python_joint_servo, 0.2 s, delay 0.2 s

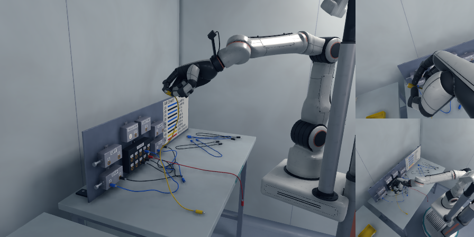R joints -61 -11 106 -49 44 100, 411 516 1298, 12 74 -66, 98 -20 -5, 0, tips 23 52 155, 29 77 157, 10 64 88, -14 61 79, -31 59 72. Torso joints 517. Base. Camera -225 1230 1471, 62 -74 -26, -77 -64 1
arm.servo_j([-1.065, -0.184, 1.848, -0.848, 0.762, 1.738])
arm.gripper.move(0.000)
arm.move_thumb(0.023, 0.052, 0.155)
arm.move_index(0.029, 0.077, 0.157)
arm.move_middle(0.010, 0.064, 0.088)
arm.move_ring(-0.014, 0.061, 0.079)
arm.move_little(-0.031, 0.059, 0.072)
torso.move(0.517)
base.move(0.000, 0.000, 0.000)

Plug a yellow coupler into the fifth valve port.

arm.servo_j([-0.913, -0.170, 1.770, -0.812, 0.922, 1.719])
arm.move_thumb(0.027, 0.071, 0.145)
arm.move_index(0.029, 0.059, 0.146)
arm.move_middle(0.009, 0.064, 0.088)
arm.move_ring(-0.015, 0.061, 0.079)
